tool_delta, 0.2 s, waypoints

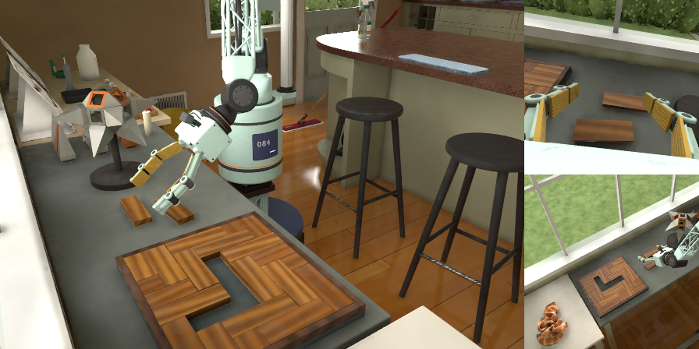R -293 511 943, -67 59 -44, -54 0 84, 154. Base. Camera 581, -1 44 90, 100 2 0

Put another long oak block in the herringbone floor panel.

R506533515499499500500 B500500500
